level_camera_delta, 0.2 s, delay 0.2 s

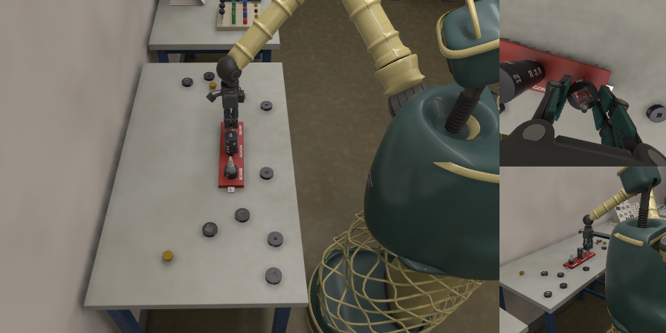R -63 1072 1120, 0 100 0, 0 0 100, 48. Base. Camera 1153, 0 77 64, 100 -1 0

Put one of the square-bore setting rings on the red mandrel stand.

R501540500500500501490 B500500500
